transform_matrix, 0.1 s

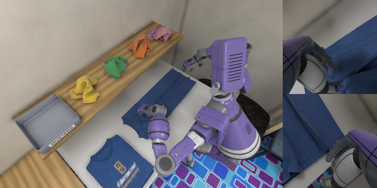R 431 -302 842, -17 -20 -96, 90 36 -24, 31, tips 15 24 124, 21 70 125, 4 69 125, -12 70 122. L 446 267 852, 0 0 -100, -100 1 0, 30, tips 15 -24 125, 21 -69 126, 4 -70 125, -12 -70 122. Base. Camera 163 658 1826, 36 -43 -83, -77 -64 0
right matrix: -0.397 0.901 -0.172 0.431 0.910 0.363 -0.199 -0.302 -0.117 -0.235 -0.965 0.842; gripper: 0.031; thumb: 0.015 0.024 0.124; index: 0.021 0.070 0.125; middle: 0.004 0.069 0.125; ring: -0.012 0.070 0.122
left matrix: -0.008 -1.000 -0.001 0.446 -1.000 0.008 -0.001 0.267 0.001 0.001 -1.000 0.852; gripper: 0.030; thumb: 0.015 -0.024 0.125; index: 0.021 -0.069 0.126; middle: 0.004 -0.070 0.125; ring: -0.012 -0.070 0.122
base: 0.000 0.000 0.000

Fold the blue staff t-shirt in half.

right matrix: -0.545 0.816 -0.192 0.412 0.834 0.503 -0.229 -0.307 -0.090 -0.285 -0.954 0.841; thumb: 0.015 0.023 0.124; ring: -0.012 0.069 0.122
left matrix: -0.007 -1.000 -0.001 0.446 -1.000 0.007 -0.001 0.268 0.001 0.001 -1.000 0.852; thumb: 0.015 -0.024 0.124; index: 0.021 -0.070 0.125
